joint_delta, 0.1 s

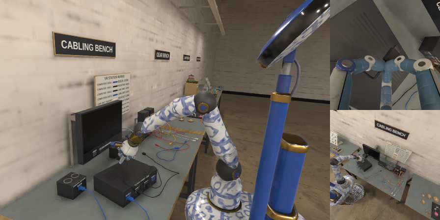R joints -41 22 -39 111 -6 22 93, 600 14 168, 52 -20 -83, 8 -96 28, 0, tips 0 -8 134, 5 3 132, -6 7 135. Torso joints 530. Base. Camera 91 878 702, 30 -92 -24, -94 -32 6

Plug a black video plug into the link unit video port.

R655490594513550449363527t500523478i475485470m528481463
